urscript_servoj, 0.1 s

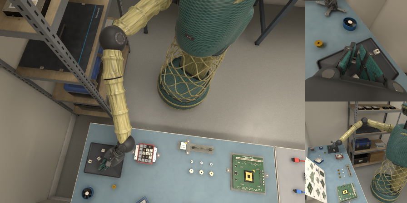R joints 104 -2 41 66 64 48 104, 1045 67 49, 75 -16 -64, -21 -98 0, 14. Torso joints 635. Base. Camera 874 268 1109, -26 -21 -94, -62 78 0
servoj([1.8075, -0.0326, 0.7186, 1.1445, 1.1240, 0.8299, 1.8190])
rq_move(223)
set_torso([0.635])
set_base([0.000, 0.000, 0.0000])

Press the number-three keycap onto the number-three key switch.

servoj([1.8555, 0.0039, 0.7250, 1.2247, 1.0861, 0.7661, 1.7893])
rq_move(254)
set_base([0.000, 0.000, 0.0003])
